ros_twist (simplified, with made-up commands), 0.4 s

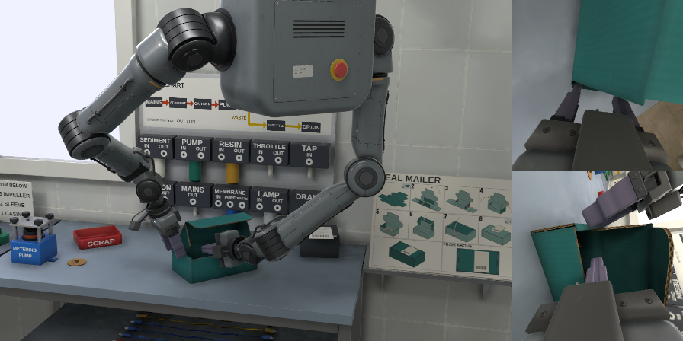R 373 25 83, 95 19 -26, 25 5 97, 0. L 418 107 82, 0 -35 -94, -100 2 -1, 60. Base. Camera -1215 853 731, 83 -51 -23, -53 -85 1

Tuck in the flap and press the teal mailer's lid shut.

right_twist: {linear: {x: -0.171, y: -0.058, z: 0.086}, angular: {x: -0.03, y: 0.24, z: -0.18}}
right_gripper: {position: 0.000}
left_twist: {linear: {x: 0.000, y: 0.000, z: 0.000}, angular: {x: 0.00, y: 0.00, z: 0.00}}
left_gripper: {position: 0.060}
cmd_vel: {linear: {x: 0.000, y: 0.000}, angular: {z: 0.000}}
